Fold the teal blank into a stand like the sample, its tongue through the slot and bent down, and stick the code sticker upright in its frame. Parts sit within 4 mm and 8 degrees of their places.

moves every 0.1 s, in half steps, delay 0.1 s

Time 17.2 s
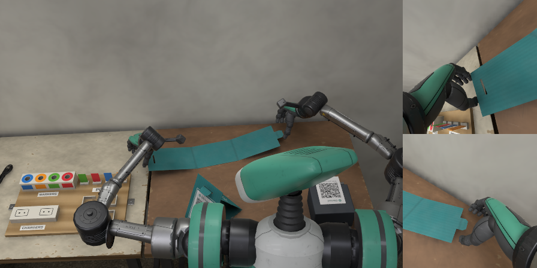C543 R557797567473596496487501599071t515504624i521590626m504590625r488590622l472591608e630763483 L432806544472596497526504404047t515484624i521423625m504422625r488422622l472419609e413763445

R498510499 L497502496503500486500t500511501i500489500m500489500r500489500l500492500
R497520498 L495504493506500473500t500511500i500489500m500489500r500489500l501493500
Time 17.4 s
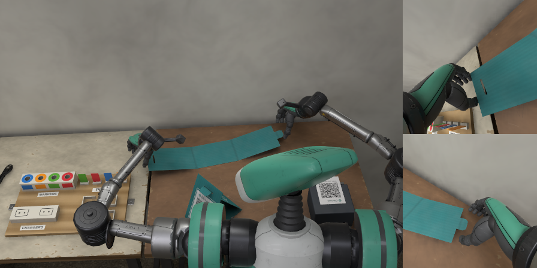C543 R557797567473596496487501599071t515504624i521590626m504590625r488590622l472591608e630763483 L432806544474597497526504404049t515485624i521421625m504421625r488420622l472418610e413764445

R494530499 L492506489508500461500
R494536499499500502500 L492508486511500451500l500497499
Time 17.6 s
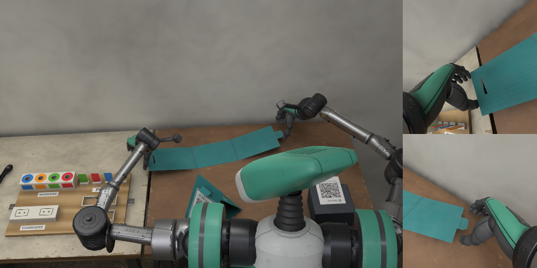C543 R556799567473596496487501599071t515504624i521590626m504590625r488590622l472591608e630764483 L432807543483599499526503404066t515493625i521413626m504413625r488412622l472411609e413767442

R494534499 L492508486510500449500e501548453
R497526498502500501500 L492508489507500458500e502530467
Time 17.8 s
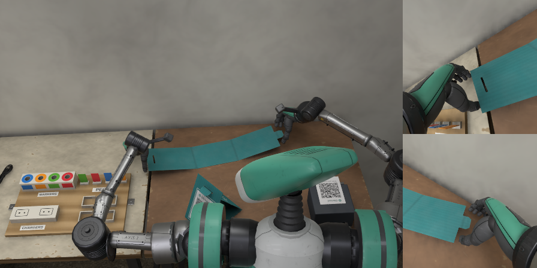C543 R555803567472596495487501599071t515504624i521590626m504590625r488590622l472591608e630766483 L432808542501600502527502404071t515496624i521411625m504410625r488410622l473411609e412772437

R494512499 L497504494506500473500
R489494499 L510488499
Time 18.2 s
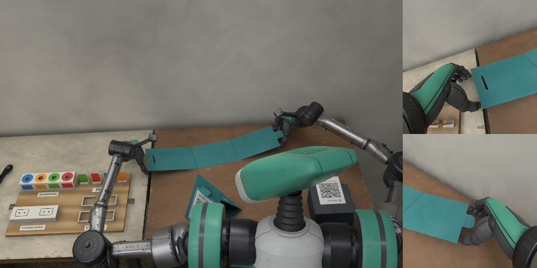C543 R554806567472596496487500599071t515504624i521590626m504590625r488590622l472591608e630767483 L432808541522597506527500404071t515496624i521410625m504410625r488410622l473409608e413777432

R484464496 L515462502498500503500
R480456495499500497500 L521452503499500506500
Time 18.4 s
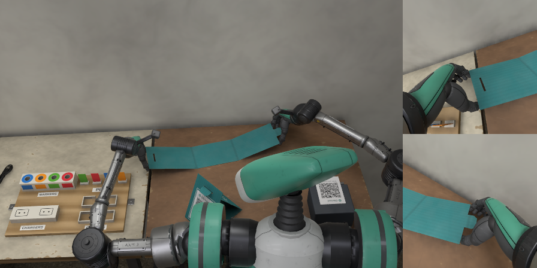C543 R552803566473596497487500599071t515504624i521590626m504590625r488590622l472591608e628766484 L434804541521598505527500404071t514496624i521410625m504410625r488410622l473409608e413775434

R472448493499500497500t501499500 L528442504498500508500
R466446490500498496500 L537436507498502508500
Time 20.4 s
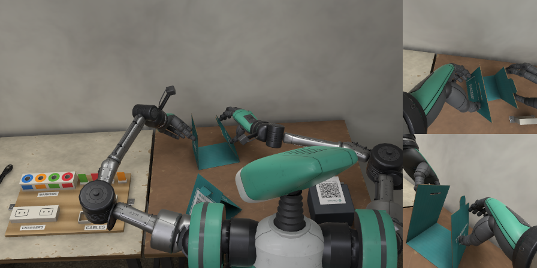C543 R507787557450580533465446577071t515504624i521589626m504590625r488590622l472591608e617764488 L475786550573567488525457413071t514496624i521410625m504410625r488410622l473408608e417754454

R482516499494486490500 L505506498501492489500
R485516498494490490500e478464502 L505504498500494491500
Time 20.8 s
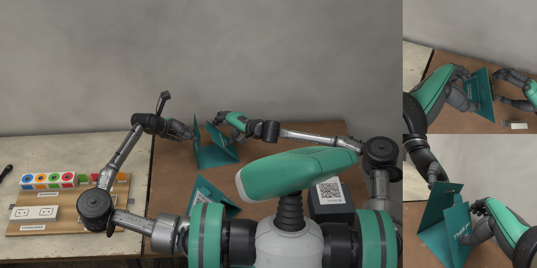C543 R502791556452584524452452574071t515504624i521589626m504590625r488590622l472591608e612757489 L476787550580560494527456414071t514496624i521410625m504410625r488410622l473408608e415757451

L503500499501498498500
hold
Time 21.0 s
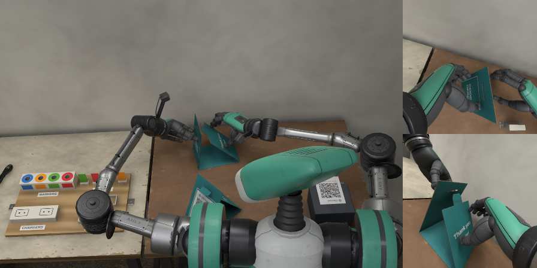C543 R501792556454586522449454573071t515504624i521589626m504590625r488590622l472591608e611754489 L476788550581558496527456415071t514496624i521410625m504410625r488410622l473408608e415758451

hold
hold
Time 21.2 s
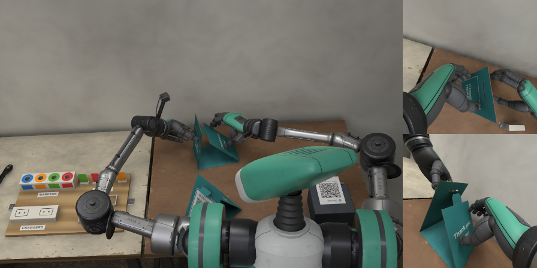C543 R501792556454586522450454573071t515504624i521589626m504590625r488590622l472591608e611754489 L477788550582558496527456415071t514496624i521410625m504410625r488410622l473408608e415758450

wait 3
R501498498
Rt499500500
hold
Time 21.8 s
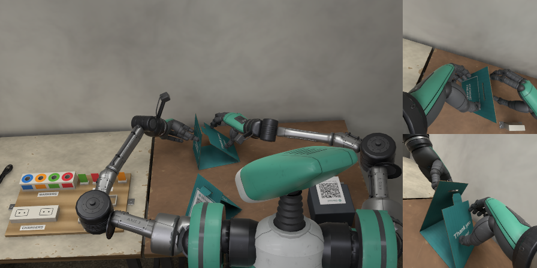C543 R501792556454586522450454573071t515504624i521589626m504590625r488590622l472591608e611754489 L477788550582558496527456415071t514496624i521410625m504410625r488410622l473408608e415758451

hold
R502498501t501500500 L504500500499500506500
R504498500501500503500t501500500 L510498503499500511500
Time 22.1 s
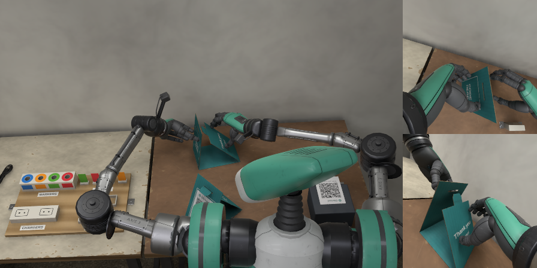C543 R501792556454586522450454573071t514504624i521589626m504590625r488590622l472591608e611754489 L477788550582558496527456415071t514496624i521410625m504410625r488410622l473408608e415758451

L512498502497500510500
R501500498499500502500 L511500501497500510500
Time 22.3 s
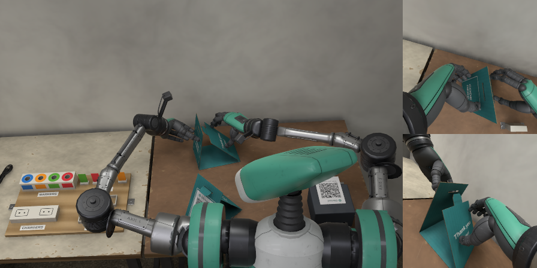C543 R501792556453586522450454573071t515504624i521589626m504590625r488590622l472591608e611755489 L478788550579561496529457415071t514496624i521410625m504410625r488410622l473408608e415756452

L511500501498500508500
R500498500499500502500 L511500501499500511500
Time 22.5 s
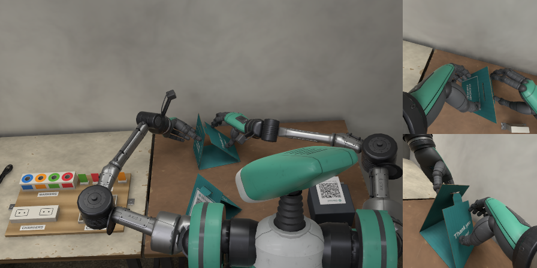C543 R502792556453585522450454573071t515504624i521589626m504590625r488590622l472591608e612755489 L479788550577564495531457415071t514496624i521410625m504410625r488410622l473408608e416755453

R503498502498500503500 L512500502498500512500
R506498501499500506500 L514500503498500512500
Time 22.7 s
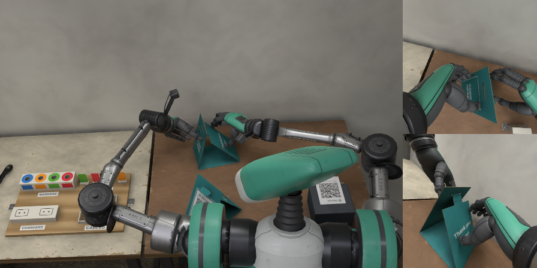C543 R501792556452585522450454574071t515504624i521589626m504590625r488590622l472591608e612755489 L480788550575566495532457415071t514496624i521410625m504410625r488410622l473408608e417754454

R506496501499500506500 L514500503498500512500
R506496501499500506500 L514500503497500514500
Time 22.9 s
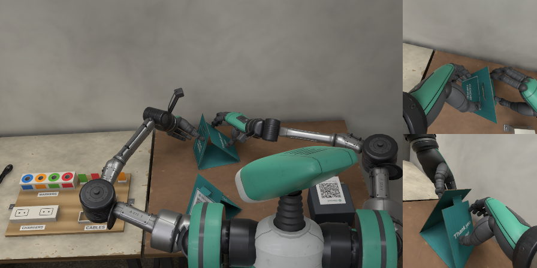C543 R502792556451584521451453574071t515504624i521589626m504590625r488590622l472591608e613756489 L481788551571570494534458416071t514496624i521410625m504410625r488410622l473408608e418752456

R506496501499500506500 L512500502497500514500
R504498500499500506500 L512502502498500512500
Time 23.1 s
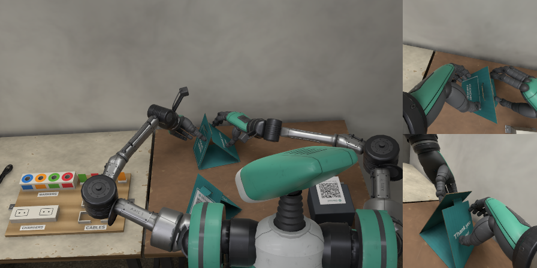C543 R503791556449583521452452574071t515504624i521589626m504590625r488590622l472591608e614756489 L482789551568573493536459416071t514496624i521410625m504410625r488410622l473408608e419750458

R504498500499500506500 L515502502498500512500e512490520
R504498500499500506500 L515502502498500512500
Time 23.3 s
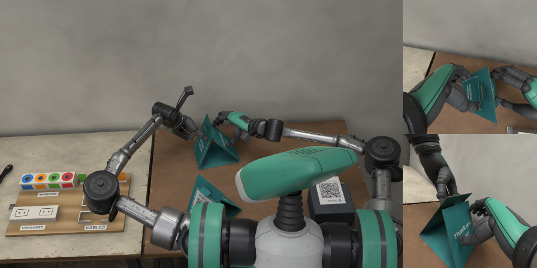C543 R503791556447582520454452574071t515504624i521589626m504590625r488590622l472591608e615757489 L483789551564576493538460417071t514496624i521410625m504410625r488410622l473408608e420748460

R503498502
hold
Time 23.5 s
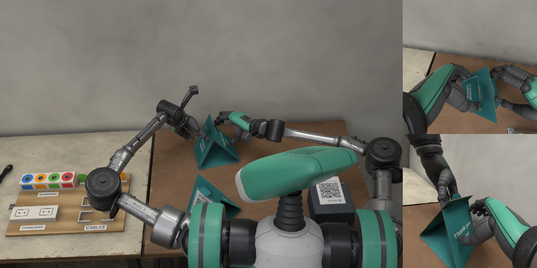C543 R504791556445581520455451574072t515503624i521589626m504590625r488590622l472591608e615758489 L485789552560579492540461417071t514496624i521410625m504410625r488410622l473408608e421747462

hold
Rt500501500 Lt501499501
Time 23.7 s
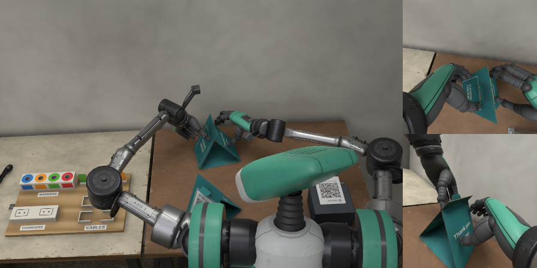C543 R504790556445581520455451574072t515503624i521589626m504590625r488590622l472591608e616758489 L485789552560580492540461417071t514497624i521410625m504410625r488410622l473408608e421747462

hold
Lt502499501
R506490497498500499500t501507500i500495500m500494500r500495500l500495501 L496488500501502503500t501493500i500507500m500506500r500505500l500506501
R523474492492500498500t501512500i500490500m500489500r500489500l500489501 L485466498502508505500t501490499i500513500m500511500r500511500l500511501
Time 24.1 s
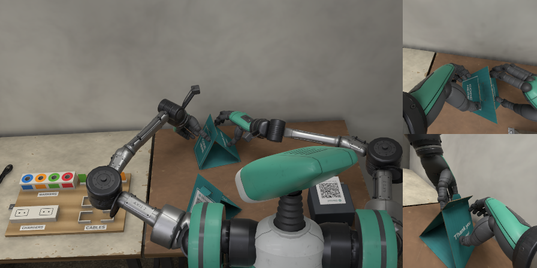C543 R504790556445581520455451574072t514503624i521589626m504590625r488590622l472591608e616758489 L485789552560580492540461417071t514496625i521410625m504410625r488410622l473408608e421747462

R546472475480502491500t500513500i500489500m500488500r500488500l500488500 L479446500507528513500t500491499i500513500m500512500r500512500l500511500
R570492448461504483500t500512500i500489500m500488500r500488500l500490499 L484438505513554526500t500490500i500512500m500512500r500512500
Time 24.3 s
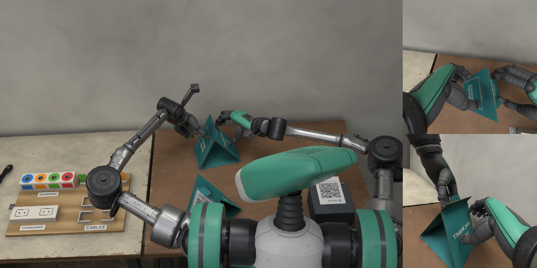C543 R506788556445582518454453576060t515509624i521584626m504584625r488585622l473585610e617755488 L483786552558581490539462416059t515490625i521417625m504416625r488415622l473415611e421746462

R586512429445506479500t500504500i500498500m500499500r500494500l500497500 L492438510517570535500t500489500i500505500m500511500r500511500l500507499
R592520425440506476500t501516498i500492499m500496499r500496500l500498500 L500444512516576537500t500490500i500504500m500505500r500505500l500504500
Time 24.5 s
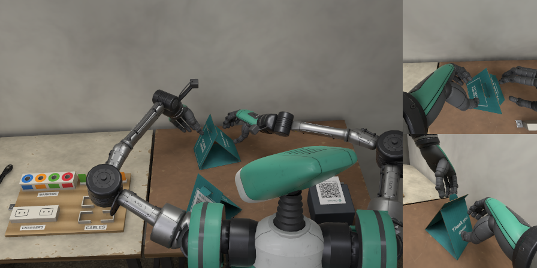C543 R513787550450586508454466582045t515517624i521577626m504576625r488577622l473577609e622747485 L481780552549586484525469408046t515485624i521425625m504424625r488423622l473422609e423744463

R594518426439504473500t500501500i500497500m500498500 L507452508514578536500t500497500i500504500m500504500r500504500l500505500
R596514430439504470500t500506499i500494499m500496499 L511462504513578535500t500498500l500503500
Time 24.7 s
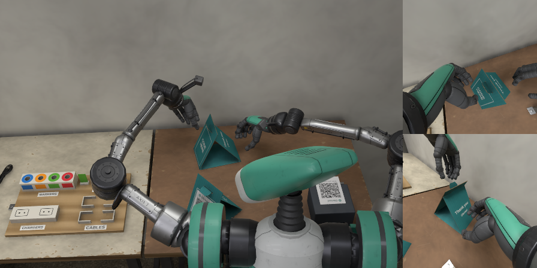C543 R523790541457590490454488588039t515522624i521575625m504576625r488574622l472577609e627745481 L480774553531592479502477403034t515478624i521428625m504430625r488429622l473425609e426740466

R601512437437506469500t499495501i500501500m500499500 L520472502513580535500t500495499m500503500
R607510448438508468500 L530480500512580532500t500499500m500501500e533486535
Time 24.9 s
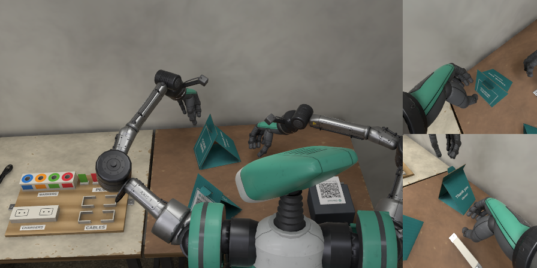C543 R533791533466589470456513589033t515525624i521571625m504573625r488573622l473575609e632745479 L480770554513596476476480405031t515477624i521431625m504431625r488430622l473428609e429737469

R612510455438510463500e510490490 L539490496508580530500t500496500i500502500m500501500
R614508460440510460500e500486496 L545500493506580531500t499501500i501500500m500499500
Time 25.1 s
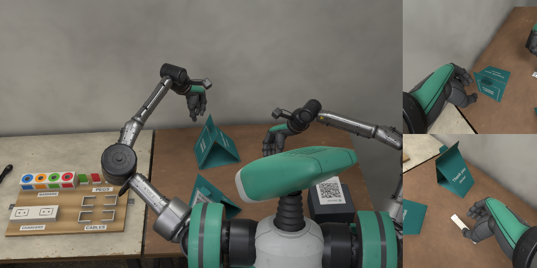C543 R545792526474583452462537585035t515523624i521572625m504573625r488573622l473575609e635744477 L482768554494598480451480415028t516474624i521431625m504432625r488431622l473428609e433735473

R617504467440510460500e496490500 L551508490504582530500i500499500
R620504473441510458500e492502507 L557516488502582529500t500502500
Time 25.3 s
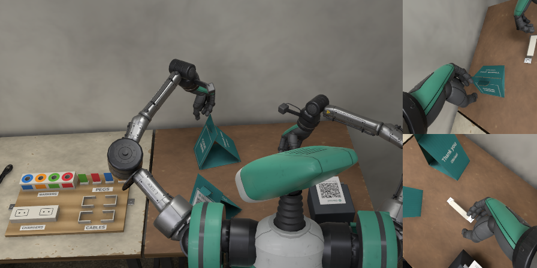C543 R557793521482574435472560575037t515522624i521573625m504573625r488573622l473575609e635743476 L486768554478597486431475432026t515473624i521432625m504432625r488431622l473428609e437733476

R609502481448508462500e488502509 L556516490501572523500
R586502486458506468500e489504508 L544514490501556519500
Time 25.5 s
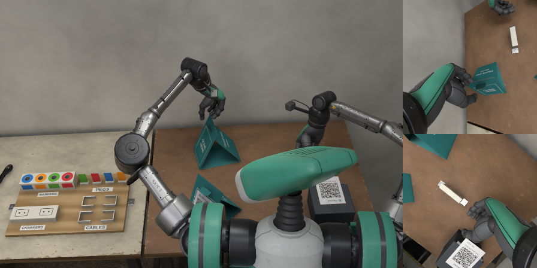C543 R570792517489560421485578561037t515521624i521573625m504573625r488573622l473575609e635743476 L492769553465594496417467456029t515475624i521431625m504431625r488431622l473428609e442732480

R555500492473502478500e488504509 L527508492500536512500
R524502495e493500505 L509504496500516504500
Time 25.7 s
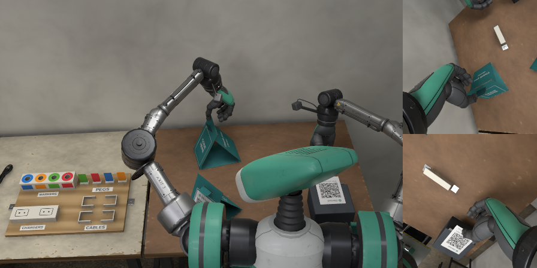C543 R580792515492548413495587548037t515521624i521573625m504573625r488573622l473575609e634743477 L497771552458591505412460475029t515475624i521431625m504431625r488431622l473428609e445732482

R505500498e497498501
hold
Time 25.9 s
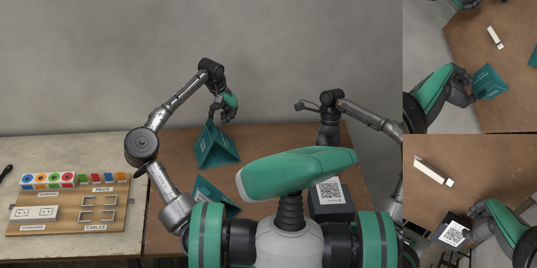C543 R583792514494543410499590544037t515521624i521573625m504573625r488573622l473575609e634743477 L498771552456590508411458481029t515475624i521431625m504431625r488431622l473428609e446732483

hold
L494512499499500502500
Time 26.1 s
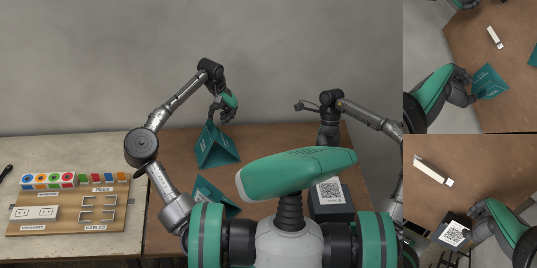C543 R583792514494543410499590544037t515521624i521573625m504573625r488573622l473575609e633743477 L498771552457590508411459481029t515475624i521431625m504431625r488431622l473428609e446732483

L485524498498498503500
L480528498
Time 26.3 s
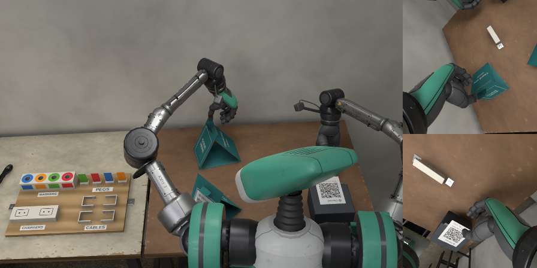C543 R583792514494543410499590544037t515521624i521573625m504573625r488573622l473575609e633743477 L498772552456590507411458481029t515475624i521431625m504431625r488431622l473428609e446732483

L483526497
L489522496
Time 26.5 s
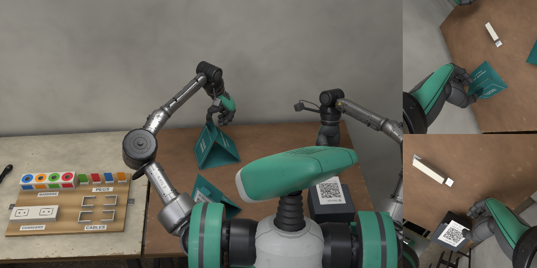C543 R583792514494543410499590544037t515521624i521573625m504573625r488573622l473575609e633743477 L495775552455589506412457481029t515475624i521431625m504431625r488431622l473428609e445733483

L491520495
L492520498
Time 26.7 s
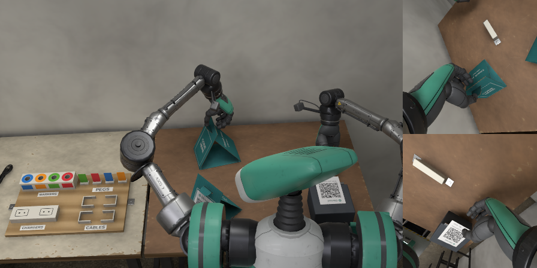C543 R583792514494543410499590544037t515521624i521573625m504573625r488573622l473575609e633743477 L494778551455589506412457481029t515475624i521431625m504431625r488431622l473428609e443734482

L494518499
L497516501
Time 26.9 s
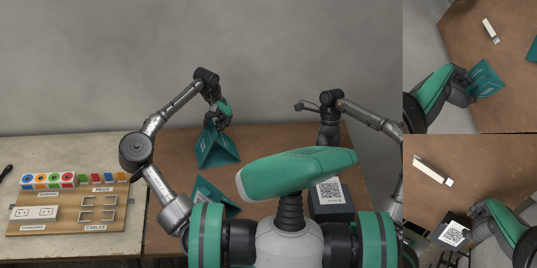C543 R583792514494544410499590544037t515521624i521573625m504573625r488573622l473575609e633743477 L493780551455589506412457481030t515476624i521431625m504431625r488431622l473428609e442735482

L500516500
L503516499
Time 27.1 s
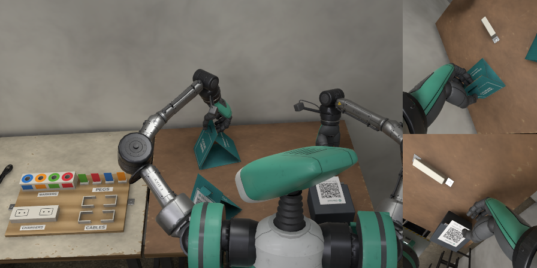C543 R583792514494543410499590544037t515521624i521573625m504573625r488573622l473575609e633743477 L493782551455589506412457481030t515476624i521431625m504431625r488431622l473428609e442735482

L504514500t500499501
L503512502t500498501
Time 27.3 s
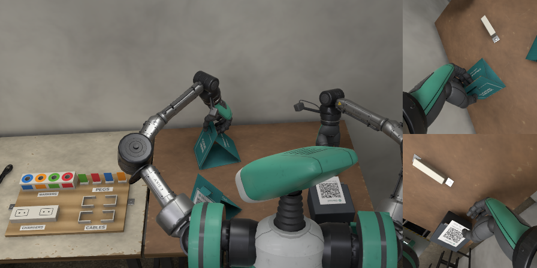C543 R583792514494543410499590544037t515521624i521573625m504573625r488573622l473575609e633743477 L493783551455589506412457481030t515476624i521431625m504431625r488431622l473428609e442736482

L503512502
L502508501
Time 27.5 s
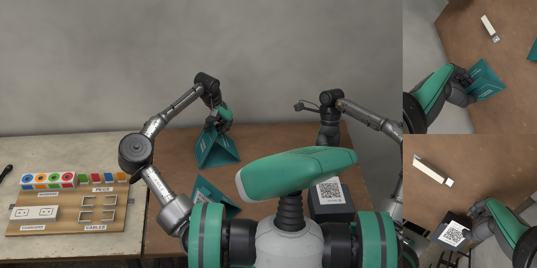C543 R583792514494544410499590544037t515521624i521573625m504573625r488573622l473575609e633743477 L494785551455589506412457481030t515476625i521431625m504431625r488431622l473428609e442736482

L500506500i501500501
Lt500498499
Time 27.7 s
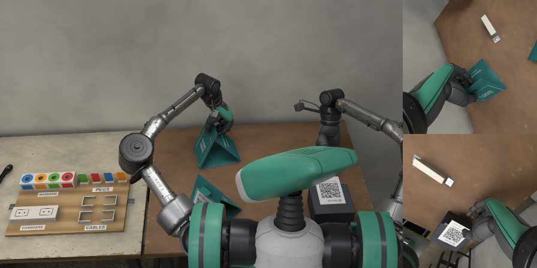C543 R583792514494544410499590544037t515521624i521573625m504573625r488573622l473575609e633743477 L494785551456589506412457481030t515476625i521431625m504431625r488431622l473428609e442736482

L498502499
L495492497i500501500
L492482498
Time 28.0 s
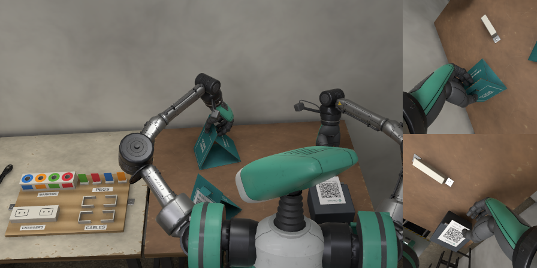C543 R583792514494544410499590544037t515521624i521573625m504573625r488573622l473575609e633743477 L494785551456589507411458481031t515476625i521431626m504431625r488431622l473428609e442736482

L496472500t499497499
L501470498500502500500
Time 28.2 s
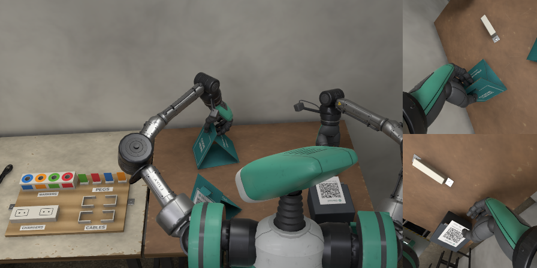C543 R583792514494543410499590544037t515521624i521573625m504573625r488573622l473575609e633743477 L493784551456589506412457481030t515475625i521430626m504431625r488431622l473428609e442736482

L505474498496510500500t499500500
L509482500493516501500t500502501
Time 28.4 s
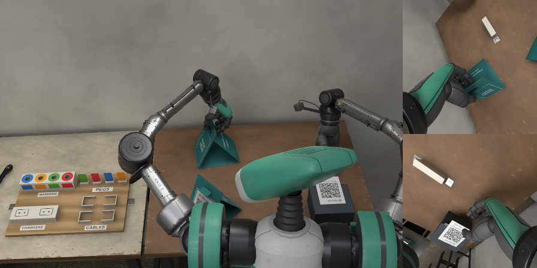C543 R583792514494543410499590544037t515521624i521573625m504573625r488573622l473575609e633743477 L493782551456589506412457481028t515474624i521431626m504431625r488431622l473428609e442735482

L506492501
L502498501497504501500t501501500
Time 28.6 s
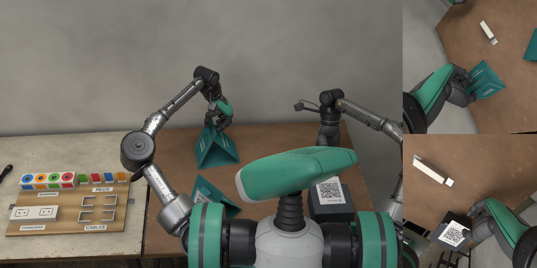C543 R583792514494544410499590544037t515521624i521573625m504573625r488573622l473575609e633743477 L494779551456590507411457488028t514474624i521431626m504431625r488431622l473428609e444734483

hold
hold
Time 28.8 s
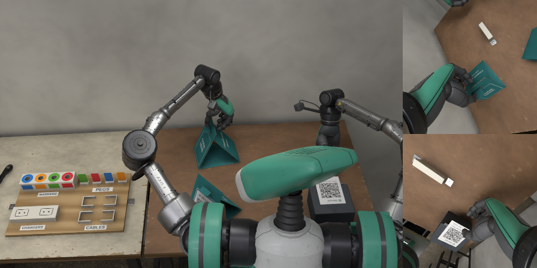C543 R583792514494543410499590544037t515521624i521573625m504573625r488573622l473575609e633743477 L495779552456589507411457490029t514475625i521431626m504431625r488431622l473428609e445734483

hold
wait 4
R501500494t500505500i500496500m500496500r500495500l500495500 L499500497500508500500t500495500i500506500m500505500r500505500l500505500
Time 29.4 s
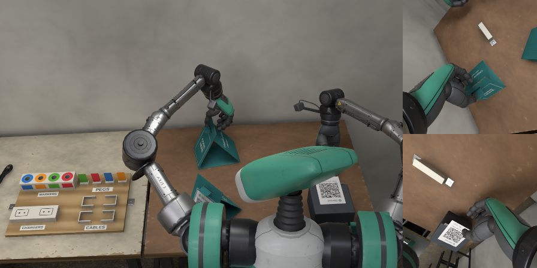C543 R583792514494543410499590544037t515521624i521573625m504573625r488573622l473575609e633743477 L495779551456589506411457490029t515475624i521431626m504431625r488431622l473428609e445734484

R501502489 L497498496497516501500
R499504481t500505500i500496500m500496500r500495500l500495500 L497498496497512501500t500495500i500507500m500505500r500505500l500505500
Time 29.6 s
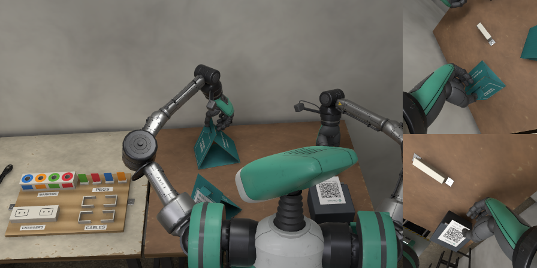C543 R583792513494543410499590544032t515524624i521571625m504571625r488571622l472573609e634743477 L494779551456589508410456494024t515473624i521435626m504434625r488433622l473431609e445734484

R499506472t500505500i500496500m500496500r500495500l500495500 Lt500496500i500507500m500505500r500505500l500505500
R500506468498502499500t500504500i500496500m500496500r500495500l500495500 Lt500496500i500507500m500505500r500505500l500505500
